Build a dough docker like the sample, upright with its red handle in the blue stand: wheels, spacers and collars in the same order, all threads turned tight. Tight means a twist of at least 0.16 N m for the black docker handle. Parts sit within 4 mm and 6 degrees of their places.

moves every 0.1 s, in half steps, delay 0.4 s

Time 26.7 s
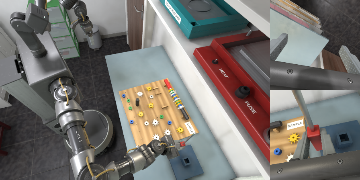C557 R570719298582553522527499404023e463656252 L422676470500600500447500585110e372583505

R535502439
R529504445
R519508465
R509512484
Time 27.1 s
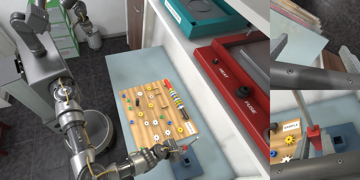C557 R574720290582553523527500404023e465656252 L421676469500600500447500585110e372583505

R502510496
hold
hold
hold
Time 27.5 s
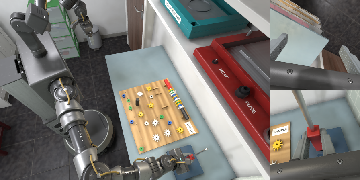C557 R579721281582553523527500404023e467657253 L422676469500600500447500585110e372583505

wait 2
R500500500
R498502499
R498506499
R497510501
R499510502
